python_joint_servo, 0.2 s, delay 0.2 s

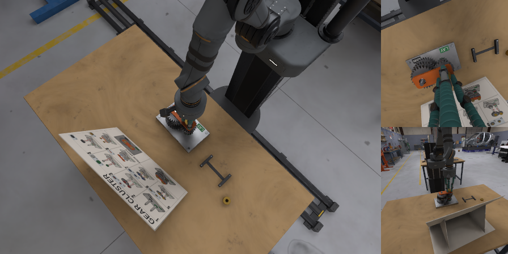R joints -6 2 32 131 -5 20 156, 500 35 141, 0 0 -100, -38 92 0, 30. Torso joints 886. Base. Camera 721 246 953, -24 -22 -94, -74 67 3
arm.servo_j([-0.105, 0.042, 0.556, 2.285, -0.079, 0.346, 2.720])
arm.gripper.move(0.030)
torso.move(0.886)
base.move(0.000, 0.000, 0.000)

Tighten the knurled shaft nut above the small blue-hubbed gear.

arm.servo_j([-0.109, 0.046, 0.556, 2.285, -0.079, 0.346, 2.739])
arm.gripper.move(0.045)
